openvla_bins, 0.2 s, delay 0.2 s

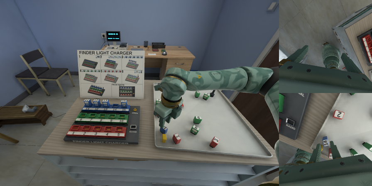R 110 128 465, 0 78 63, 78 -39 49, 30. L -458 159 182, 0 78 62, 74 -41 52, 110. Base. Head -22 39. Camera 470, 0 -78 -62

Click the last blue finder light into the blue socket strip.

128 131 130 128 128 128 69 128 128 128 128 128 128 255 128 128 128 128 128
